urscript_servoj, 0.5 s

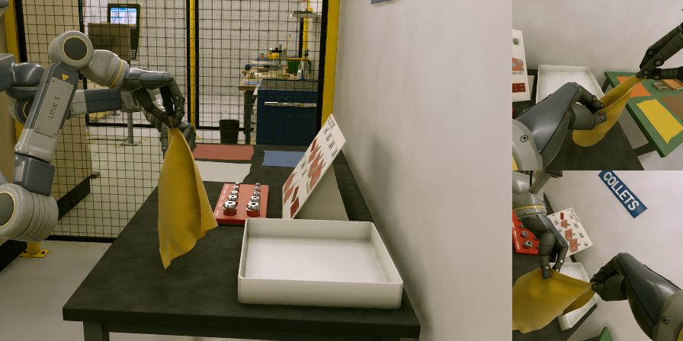R joints 30 77 -28 101 58 -93 -2, 541 -132 351, 45 10 -89, 66 63 40, 0, tips 15 45 123, 22 52 126, 5 47 126, -12 47 122, -28 49 110. L joints 38 92 -80 101 77 -40 86, 521 -48 255, -7 -80 -60, -100 7 1, 0, tips 19 -40 125, 26 -53 126, 7 -50 126, -10 -41 62, -22 -40 56. Torso joints 542. Base. Camera 771 -1197 554, -5 96 -27, 100 6 2
servoj([0.5212, 1.3421, -0.4877, 1.7639, 1.0208, -1.6248, -0.0353]) # right
rq_move(255) # right
set_thumb([0.015, 0.045, 0.123]) # right
set_index([0.022, 0.052, 0.126]) # right
set_middle([0.005, 0.047, 0.126]) # right
set_ring([-0.012, 0.047, 0.122]) # right
set_little([-0.028, 0.049, 0.110]) # right
servoj([0.6555, 1.6140, -1.3915, 1.7585, 1.3497, -0.7060, 1.4942]) # left
rq_move(255) # left
set_thumb([0.019, -0.040, 0.125]) # left
set_index([0.026, -0.053, 0.126]) # left
set_middle([0.007, -0.050, 0.126]) # left
set_ring([-0.010, -0.041, 0.062]) # left
set_little([-0.022, -0.040, 0.056]) # left
set_torso([0.542])
set_base([0.000, 0.000, 0.0000])

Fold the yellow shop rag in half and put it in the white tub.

servoj([0.5137, 1.3651, -0.5319, 1.8169, 0.9059, -1.6514, 0.0731]) # right
set_thumb([0.021, 0.079, 0.103]) # right
set_index([0.018, 0.027, 0.114]) # right
set_middle([0.005, 0.036, 0.119]) # right
servoj([0.6755, 1.6403, -1.3970, 1.7700, 1.3375, -0.7482, 1.5011]) # left
rq_move(254) # left
set_thumb([0.015, -0.046, 0.123]) # left
set_index([0.023, -0.045, 0.124]) # left
set_middle([0.006, -0.047, 0.124]) # left
set_little([-0.021, -0.040, 0.056]) # left
